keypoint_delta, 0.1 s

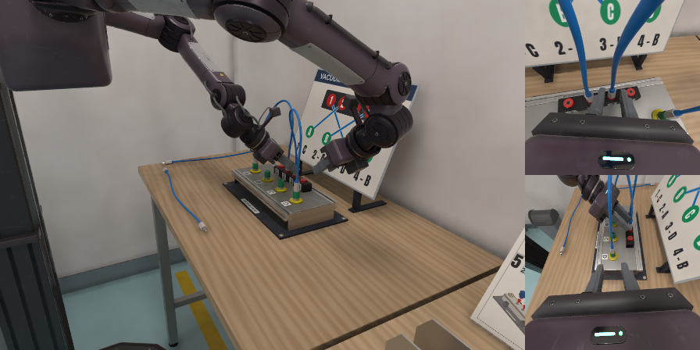R 143 296 787, -41 64 65, 85 0 53, 32. L 87 368 985, 74 66 15, 21 0 -98, 27. Base. Camera 478, 0 37 93, 100 0 0

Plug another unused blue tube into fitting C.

R500500500499500500499500500 L476478501491510499489512499 B500500500
